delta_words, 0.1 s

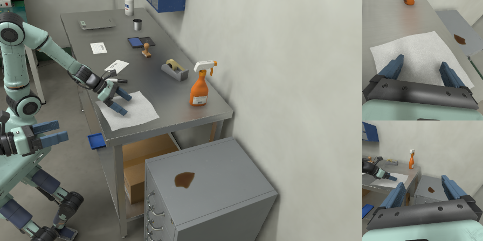R -315 651 669, 83 7 55, 54 -32 -78, 94. L -171 838 1052, 78 62 -5, -6 0 -100, 94. Camera 1714, 6 65 76, 100 -9 0

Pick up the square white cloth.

L down 2
